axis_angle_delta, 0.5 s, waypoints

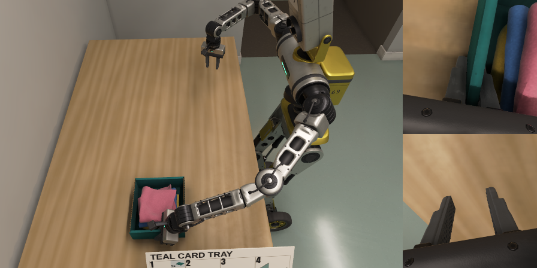R 342 -348 132, 0 1 -100, 93 -36 0, 40. L 617 471 24, 52 -3 -86, -3 -100 1, 9. Base. Camera 484 865 1128, -4 -61 -79, -100 7 0

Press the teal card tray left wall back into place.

right position: 0.3 0.2 0.0; rotation: -0.65 0.76 0.00 0.3
left position: 0.0 0.0 0.6; rotation: 0.95 0.23 0.22 0.5; gripper: 2.4
base: 0.0 0.0 0.0
